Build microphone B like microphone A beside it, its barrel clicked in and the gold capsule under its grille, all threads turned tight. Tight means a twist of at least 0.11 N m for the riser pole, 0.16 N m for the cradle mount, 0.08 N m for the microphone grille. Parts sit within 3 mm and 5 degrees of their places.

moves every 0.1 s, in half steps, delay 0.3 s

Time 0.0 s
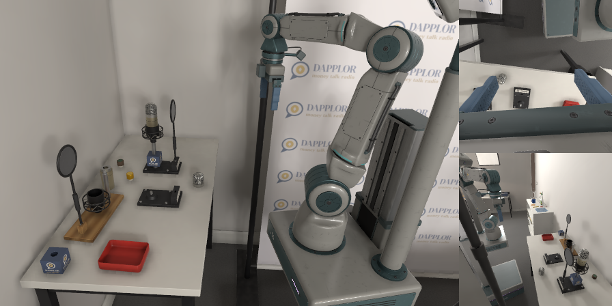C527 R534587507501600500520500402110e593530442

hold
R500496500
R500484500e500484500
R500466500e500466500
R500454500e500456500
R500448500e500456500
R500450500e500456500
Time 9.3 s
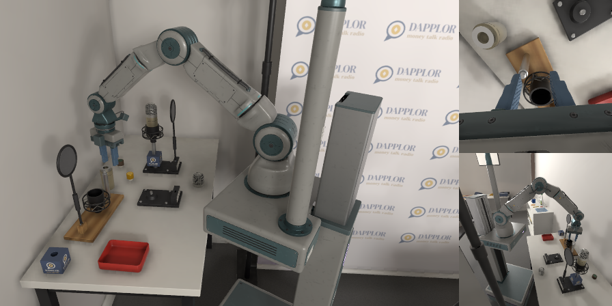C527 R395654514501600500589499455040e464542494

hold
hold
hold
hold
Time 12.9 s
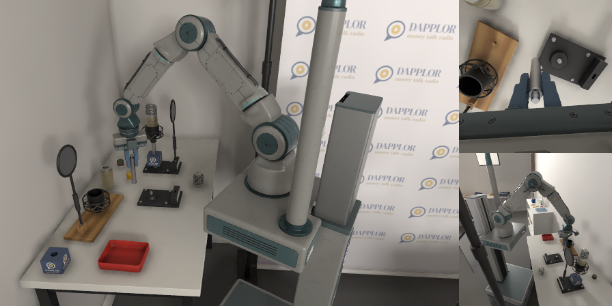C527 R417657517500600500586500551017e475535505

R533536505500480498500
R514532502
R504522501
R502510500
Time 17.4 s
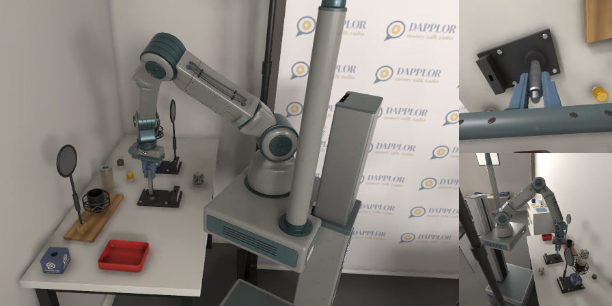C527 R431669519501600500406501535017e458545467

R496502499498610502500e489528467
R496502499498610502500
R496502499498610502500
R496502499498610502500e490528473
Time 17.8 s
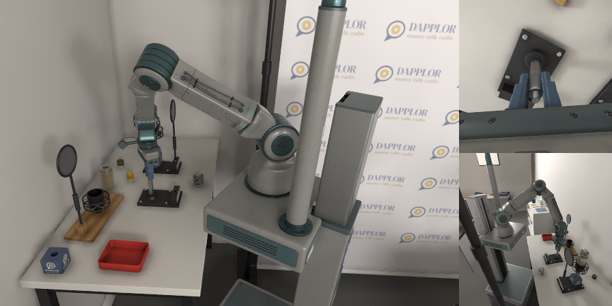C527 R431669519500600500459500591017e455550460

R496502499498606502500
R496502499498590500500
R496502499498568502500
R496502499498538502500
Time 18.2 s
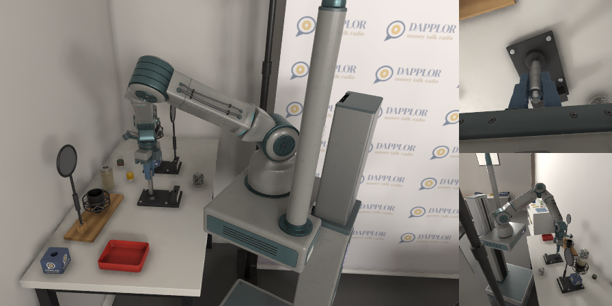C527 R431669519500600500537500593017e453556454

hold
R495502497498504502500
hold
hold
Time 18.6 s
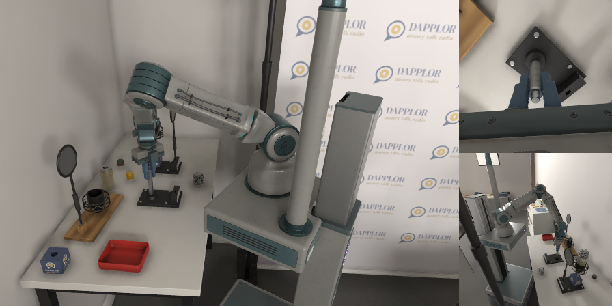C527 R431669519500600501571499571017e452559451

R495502497498500502512
hold
hold
R500500500500500500500
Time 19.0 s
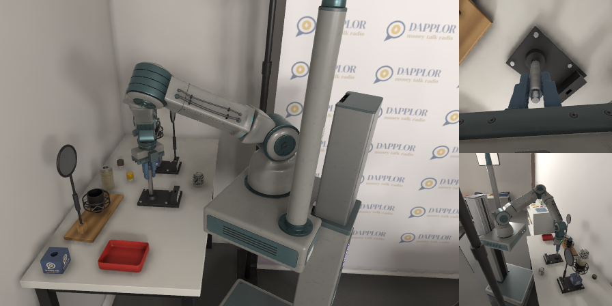C527 R431669519500600501571499570017e452559451

R502500502500496500500
R500500500500476500500e500498502
R500498500500450500500
R500498500500422500500
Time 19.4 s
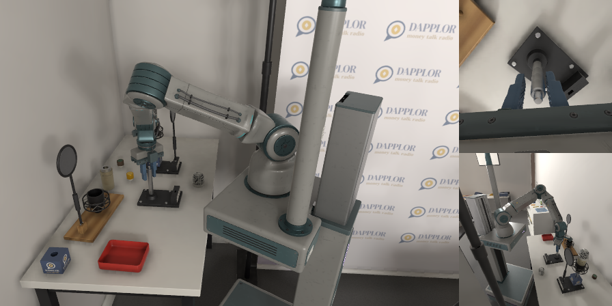C527 R430670519500600500571500570029e452559451

R500498502500402500500e507478521
R500498500502394500500
R500498500502392502500
R500498500500392500500
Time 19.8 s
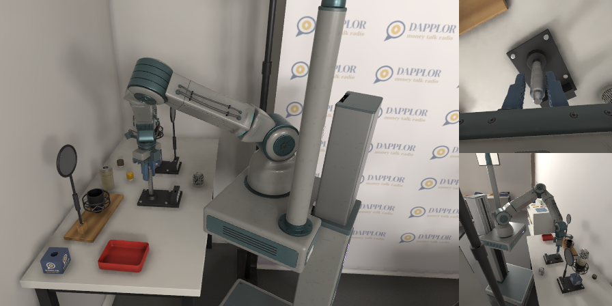C527 R430669519500600500535500594029e452557453

R502500502500392500500e509476531
R500502500500392500500
R500500500502392500500
R500498500502390500500
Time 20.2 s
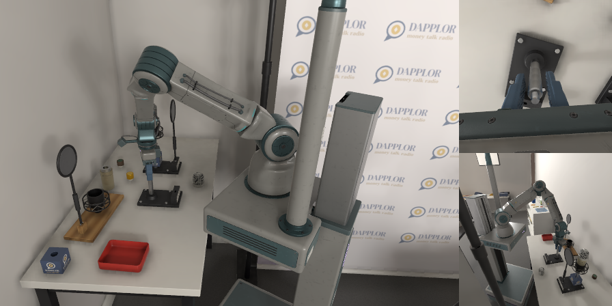C527 R430669519500600500458500591029e455551459

R502498500500390500500
R502500500500392500500
R502500502500392500500e512482535
R500500500500392500500
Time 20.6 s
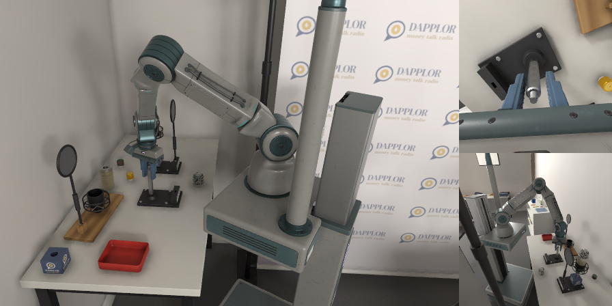C527 R430669519500600500406500533029e457546465

R500500500502392500500
R500500500502392500500
R502500500500392500500
R500500500500392500500
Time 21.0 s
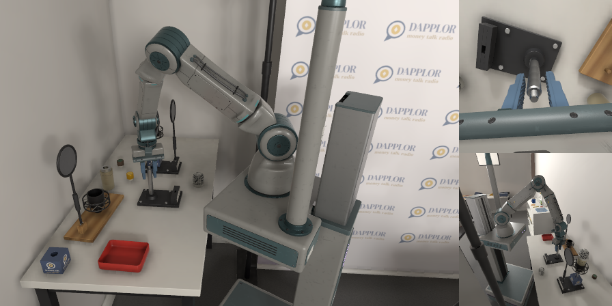C527 R430669519500600500410500455029e460542473

R500500502500392500500
R500500500500392500500
R500498500500392500500
R502500502502392500500e515494530
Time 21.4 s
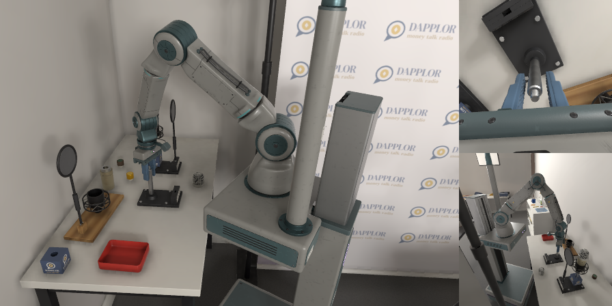C527 R430669519500600500470500405029e464538482

R502500502502392500500
R502500500500392500500
R500500500500394500500
R500500502500394500500
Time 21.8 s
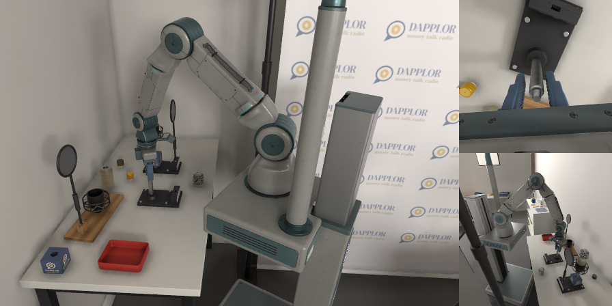C527 R431669519500600500547500412029e467536490

R500500500500392500500
R500500500500392500500e516500534
R502500500500392500500
R500500500500392500500
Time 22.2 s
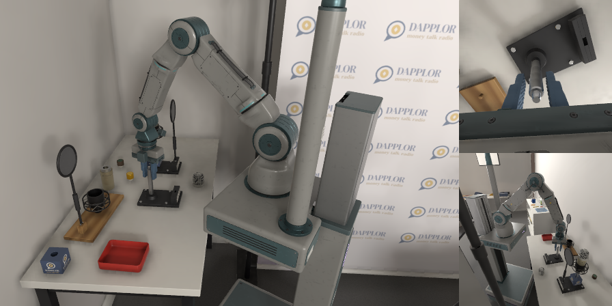C527 R430669519500600500593500462029e471536498

R500500500500396500500
R500500500500412500500
R502500500500434500500
R502500500500464500500
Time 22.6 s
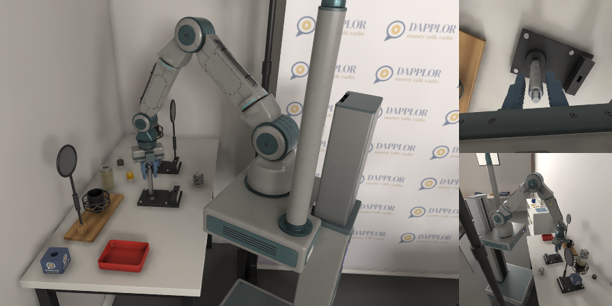C527 R430669519500600500591500540029e475536506

hold
hold
R500500500498500500480
hold
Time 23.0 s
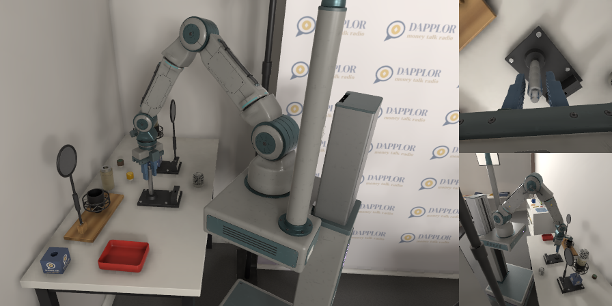C527 R430669519500600501561499580029e477537512

hold
hold
R500500500500506500500
R500500500500526500500e491496483
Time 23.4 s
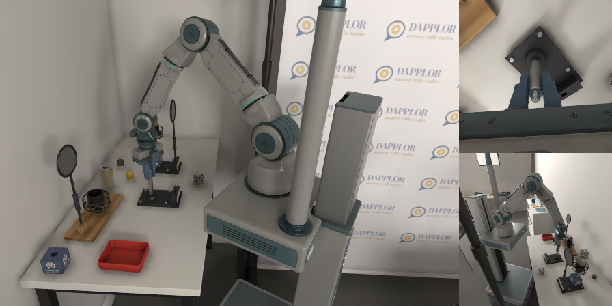C527 R430669519500600500560500580017e478537512

R500500500500550500500
R500500500500576500500
R500500500500598500500
R500500500500606500500
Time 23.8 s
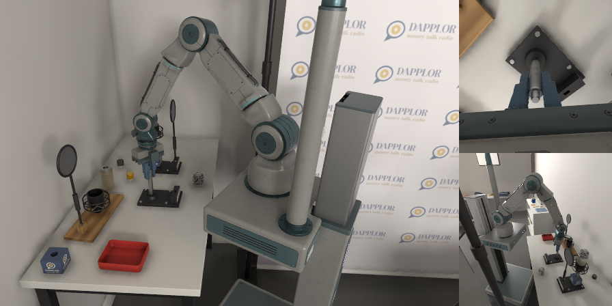C527 R430669519500600500570500571017e477537511

R500500500500608500500
R500500500500608500500
R500500500500608500500e481502456
R498500500500608500500
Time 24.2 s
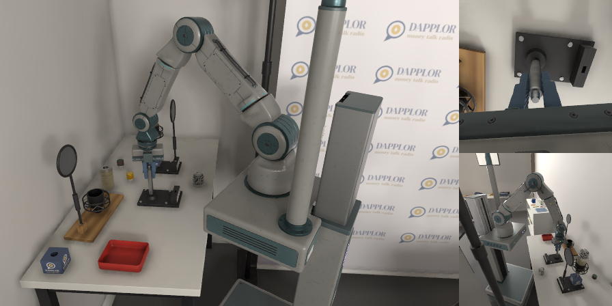C527 R431669519500600500600500509017e474536504

R498500500500608500500
R498500500500608500500
R498500500500608500500
R498500500498608500500
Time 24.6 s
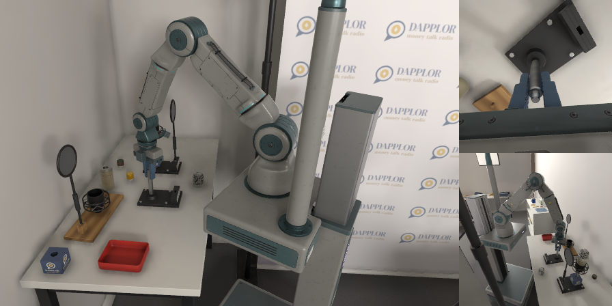C527 R431669519500600500576500435017e470536496

R498500500498608500500e482508460
R498500500500608500500
R498500500500606500500
R498500500498606500500
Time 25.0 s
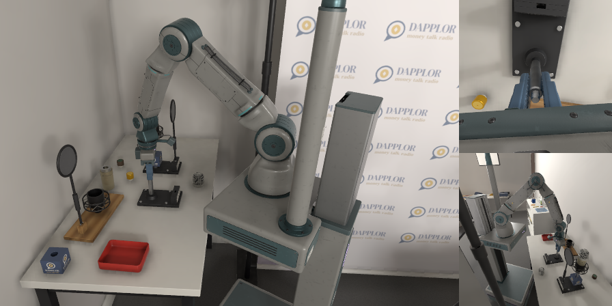C527 R431669519500600500506500400017e467537488

R498500500498608500500
R498500500498608500500e481518458
R498500500498608500500
R498500500498608500500
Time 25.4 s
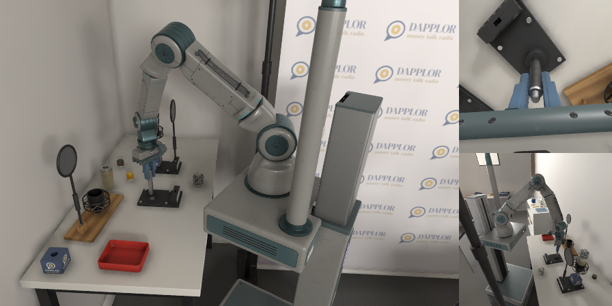C527 R431669519501600500433500426017e463539480

R498500500498608502500
R498500500498608502500
R498500500498608502500e486524464
R498500500498608502500
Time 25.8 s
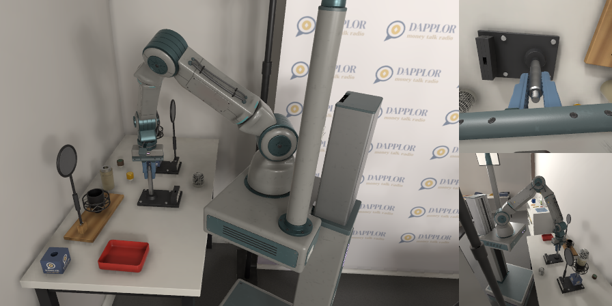C527 R431669519501600500400501496017e459543471

R498500500498608502500
R498500500498608502500
R498500500498608502500e489528467
R498500500500608500500
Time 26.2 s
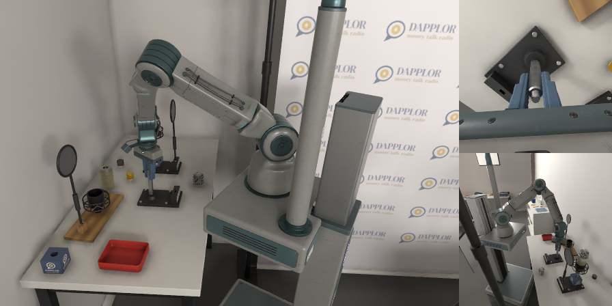C527 R431670519500600500428500569017e456548463

R498500500500608500500
R498500500498608500500
R498500500498604500500e490526475
R498500500498588500500
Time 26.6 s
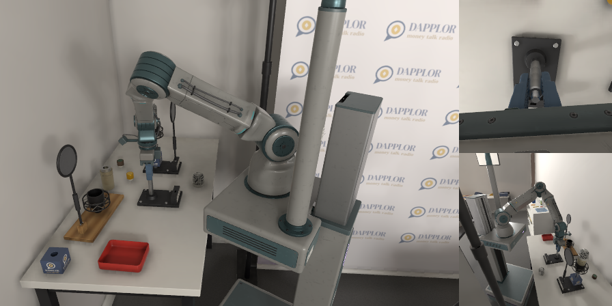C527 R431670519500600500499500600017e454554456

R498500498498568500500
R498500498498538500500
hold
hold
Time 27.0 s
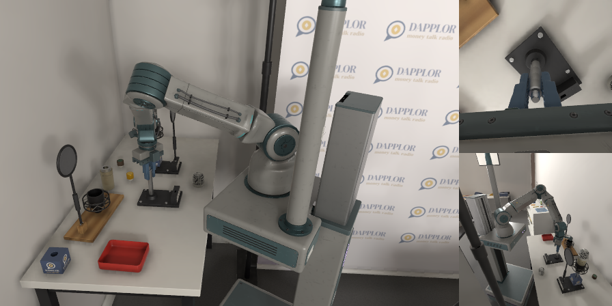C527 R431670519500600500563499577017e452559451

R498500498498498500512
hold
hold
R504500501500500500500
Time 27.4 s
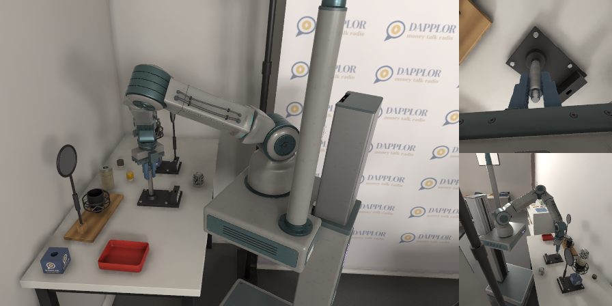C527 R431670519500600501572499570019e452560450

R502500502500496500500
R502500500500476500500
R500500500500450500500
R500500500500422500500e504484514
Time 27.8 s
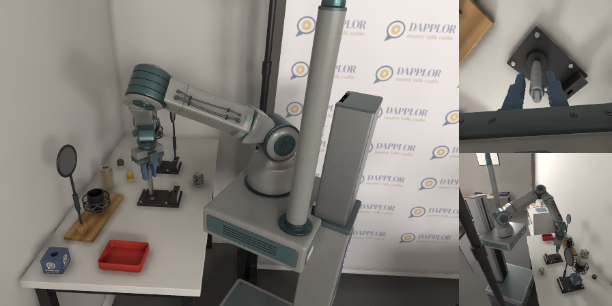C527 R431669519500600500571500570029e452560450

R500500500502402500500
R500500500502394500500
R502500500500392500500
R500500502500392500500e511474529
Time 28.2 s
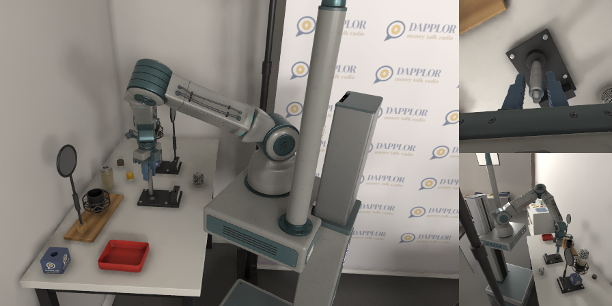C527 R431670519500600500544500590029e452557452

R500500500500392500500
R500498498500390500500
R500498502500390500500e513474532
R502500502502392500500
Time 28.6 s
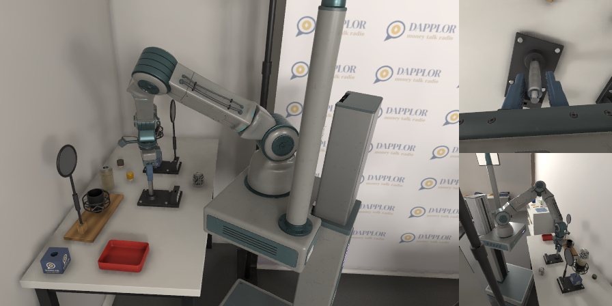C527 R431670519500600500458500591029e454552458

R500500500502392500500
R500500500500392500500
R500500500500392500500e514478536
R500500500500392500500
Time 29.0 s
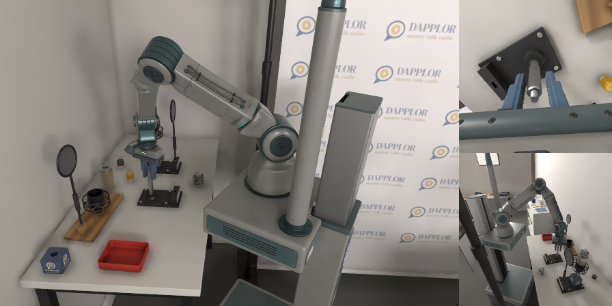C527 R431670519500600500406500533029e457547465

R502500500500392500500
R502498502500392500500
R502498502502392500500
R500500500502392500500e514488534
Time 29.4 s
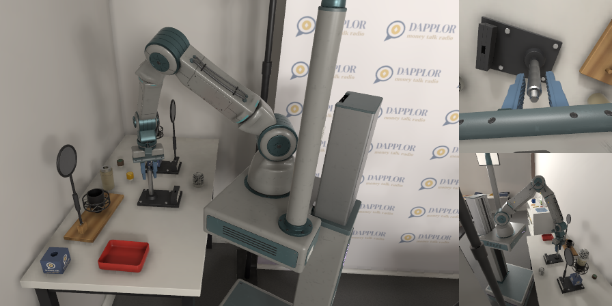C527 R431670519500600500410500456029e460542473

R500500500500392500500
R500500500500392500500
R500500500500392500500
R500500500500392500500
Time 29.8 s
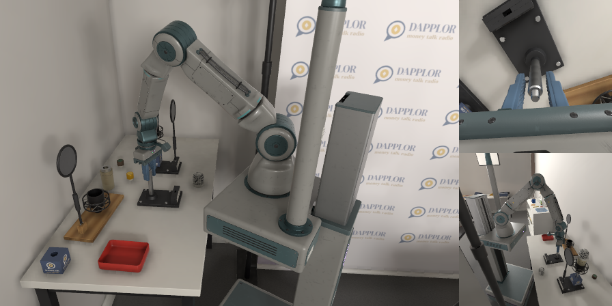C527 R431669519500600500460500408029e464538482

R500500500500392500500e515496532
R502500502500392500500
R502500500502392500500
R500500500500392500500
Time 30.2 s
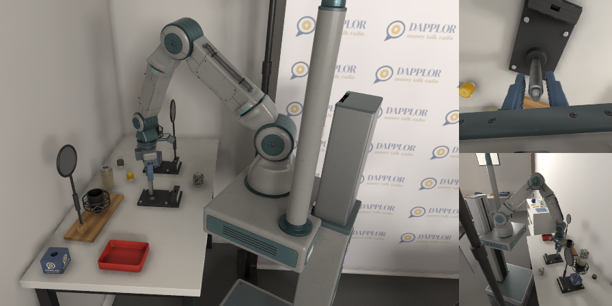C527 R430670519500600500547500412029e467536490

R500500500500392500500
R500500502500392500500
R500500500500394502500
R500500500500394500500e516502534
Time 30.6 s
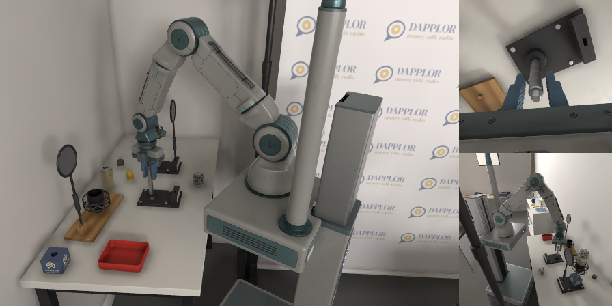C527 R431670519501600500596500472029e471536498

R500500500500396500500
R500500500500412500500
R502500500500434500500
R502500500500464500500
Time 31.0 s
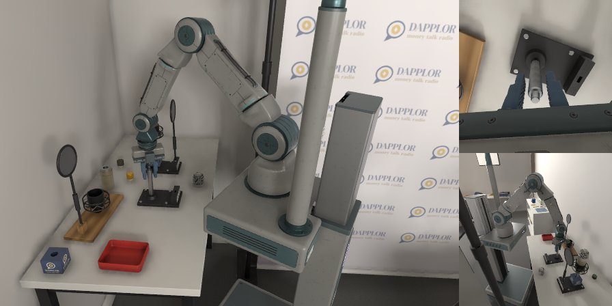C527 R430670519500600500587500549029e474536506

R500500500500488500500
R500500500
R500500500500500500480
hold
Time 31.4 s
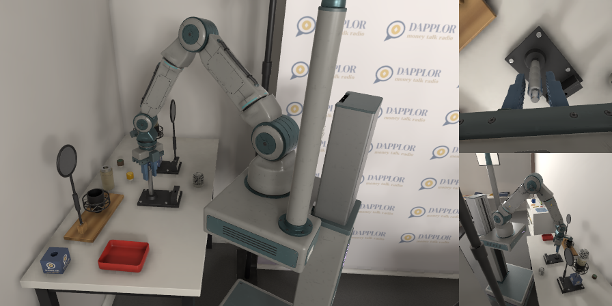C527 R430670519500600500561500579029e477537511

hold
hold
R500500500500506500500
R500500500500526500500
